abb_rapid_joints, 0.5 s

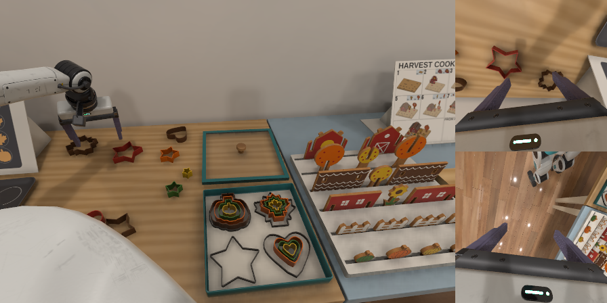R joints 155 78 -118 118 -61 115 -102, 300 -370 324, 0 0 -100, 56 83 0, 128. L joints 67 97 -81 76 -103 66 -131, 319 771 76, 8 36 -93, -91 41 8, 114. Torso joints 398. Base. Head 40 40. Camera 135 55 526, 58 49 -64, 65 -76 0
T_ROB_R: MoveAbsJ [154.9,77.6,-117.7,117.5,-60.6,115.4,-102.4], vmax, fine, tool0;
T_ROB_R: g_MoveTo 128.0;
T_ROB_L: MoveAbsJ [67.2,96.9,-81.4,75.6,-103.4,66.0,-130.5], vmax, fine, tool0;
T_ROB_L: g_MoveTo 114.4;
Set_torso [397.7];
Set_base [0.0,0.0,0.0];
Set_head [40.2,40.1];

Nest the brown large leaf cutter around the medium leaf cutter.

T_ROB_L: MoveAbsJ [64.9,92.3,-82.0,52.6,-96.7,57.4,-136.3], vmax, fine, tool0;
